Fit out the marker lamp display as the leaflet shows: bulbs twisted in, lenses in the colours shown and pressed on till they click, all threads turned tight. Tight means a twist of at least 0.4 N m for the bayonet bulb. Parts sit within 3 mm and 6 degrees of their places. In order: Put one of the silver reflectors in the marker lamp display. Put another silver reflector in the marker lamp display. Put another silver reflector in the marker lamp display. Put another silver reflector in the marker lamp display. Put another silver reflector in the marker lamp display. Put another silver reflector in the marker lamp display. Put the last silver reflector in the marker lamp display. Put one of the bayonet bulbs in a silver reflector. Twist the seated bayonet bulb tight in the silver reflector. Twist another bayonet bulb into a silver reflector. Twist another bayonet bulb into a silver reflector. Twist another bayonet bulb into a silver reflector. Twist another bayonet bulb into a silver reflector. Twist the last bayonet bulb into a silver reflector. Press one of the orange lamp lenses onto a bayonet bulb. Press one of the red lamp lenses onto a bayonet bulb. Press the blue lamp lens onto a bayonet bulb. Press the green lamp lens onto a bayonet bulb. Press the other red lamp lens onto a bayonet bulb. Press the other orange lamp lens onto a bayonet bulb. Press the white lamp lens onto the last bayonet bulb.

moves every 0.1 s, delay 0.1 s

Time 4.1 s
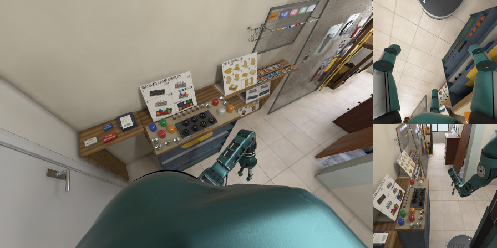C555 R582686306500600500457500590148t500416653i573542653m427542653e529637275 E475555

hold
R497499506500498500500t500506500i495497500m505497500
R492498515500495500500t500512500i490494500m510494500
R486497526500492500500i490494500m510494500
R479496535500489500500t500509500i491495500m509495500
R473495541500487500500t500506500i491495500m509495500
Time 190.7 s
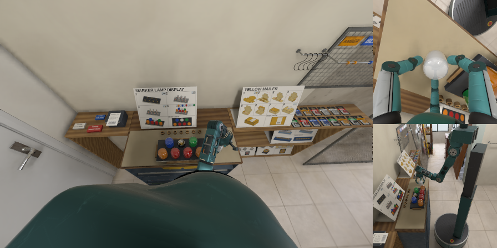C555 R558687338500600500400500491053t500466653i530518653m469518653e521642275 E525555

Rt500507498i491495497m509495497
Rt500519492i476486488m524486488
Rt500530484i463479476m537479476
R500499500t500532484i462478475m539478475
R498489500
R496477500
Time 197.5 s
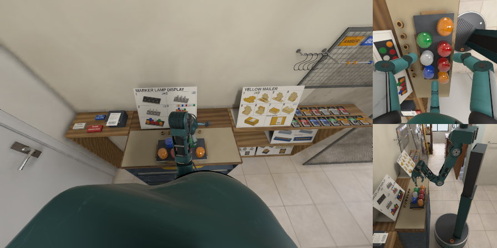C555 R507650335500600500450500413084t500450653i543525652m456525652e505642276 E525555

done
